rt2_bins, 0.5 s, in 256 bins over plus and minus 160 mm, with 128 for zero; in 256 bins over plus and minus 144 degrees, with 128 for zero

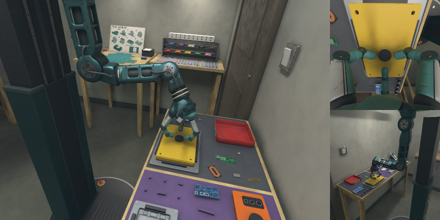R 424 4 893, 0 0 -100, -87 49 0, 44, tips 0 -31 136, 26 15 137, -26 15 136. Base. Camera 463 -559 1305, -16 86 -48, 98 21 6

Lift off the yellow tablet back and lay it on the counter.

0 129 128 110 128 128 128 178 128 128 128 128 128 128 128 128 128 128 128 128
